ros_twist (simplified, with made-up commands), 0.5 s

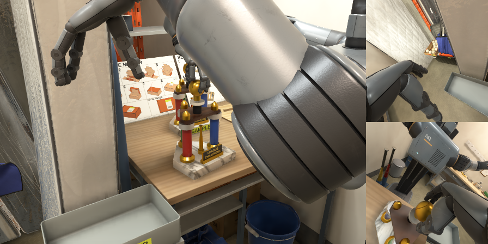R 491 41 272, -1 3 -100, -98 19 2, 60, tips 17 8 123, 27 85 125, 6 85 125, -13 40 67. L 291 442 408, 0 -1 -100, -64 -77 1, 96, tips 17 13 122, 29 -106 123, 6 -107 125, -18 -107 121. Base. Camera -162 645 509, 71 -59 -38, -65 -76 -3

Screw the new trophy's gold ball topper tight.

right_twist: {linear: {x: -0.001, y: 0.000, z: 0.000}, angular: {x: 0.00, y: 0.00, z: 0.16}}
right_gripper: {position: 0.060}
right_thumb: {thumb_x: -0.001, thumb_y: 0.002, thumb_z: 0.000}
right_index: {index_x: 0.000, index_y: 0.000, index_z: 0.000}
right_middle: {middle_x: 0.000, middle_y: -0.002, middle_z: 0.000}
right_ring: {ring_x: 0.000, ring_y: 0.000, ring_z: 0.000}
left_twist: {linear: {x: 0.000, y: 0.000, z: 0.000}, angular: {x: 0.00, y: 0.00, z: 0.00}}
left_gripper: {position: 0.096}
left_thumb: {thumb_x: 0.000, thumb_y: 0.000, thumb_z: 0.000}
left_index: {index_x: 0.000, index_y: 0.000, index_z: 0.000}
left_middle: {middle_x: 0.000, middle_y: 0.000, middle_z: 0.000}
left_ring: {ring_x: 0.000, ring_y: 0.000, ring_z: 0.000}
cmd_vel: {linear: {x: 0.000, y: 0.000}, angular: {z: 0.000}}
